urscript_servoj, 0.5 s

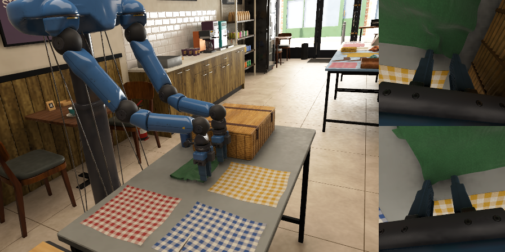R joints -15 30 55 -1 -83 16, 601 -76 826, 5 0 -100, 0 100 0, 32. L joints -13 28 59 -1 -84 13, 599 103 827, 5 1 -100, 0 100 1, 30. Torso joints 740. Base. Camera 1115 -1030 1451, -49 80 -34, 87 49 -7
servoj([-0.2689, 0.5301, 0.9654, -0.0161, -1.4519, 0.2752]) # right
rq_move(168) # right
servoj([-0.2212, 0.4903, 1.0350, -0.0173, -1.4726, 0.2205]) # left
rq_move(174) # left
set_torso([0.740])
set_base([0.000, 0.000, 0.0000])

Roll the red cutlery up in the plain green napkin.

servoj([-0.2671, 0.5276, 0.9617, -0.0154, -1.4433, 0.2714]) # right
servoj([-0.2213, 0.4930, 1.0260, -0.0173, -1.4668, 0.2207]) # left
rq_move(166) # left
set_base([0.000, 0.000, -0.0002])
